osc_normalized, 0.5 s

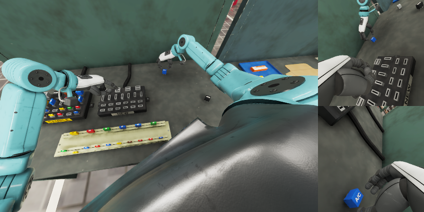R 584 -454 56, 19 -18 -97, 75 66 3, 39, tips 15 20 124, 24 74 126, 6 74 125. L 478 -24 162, 0 0 -100, -43 90 0, 0, tips 33 -78 95, 29 -110 122, 6 -40 64. Base. Camera 111 -42 528, 43 -33 -84, -61 -80 0

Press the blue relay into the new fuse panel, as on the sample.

[-0.045, 0.042, -0.104, 0.000, -0.001, 0.016, 0.21, 0.000, 0.010, 0.000, 0.000, -0.013, 0.000, 0.000, -0.007, 0.000, 0.000, 0.000, 0.000, 0.000, 0.000, 0.000, 1.00, 0.000, 0.000, 0.000, 0.000, 0.000, 0.000, 0.000, 0.000, 0.000, 0.000, 0.000, 0.000]
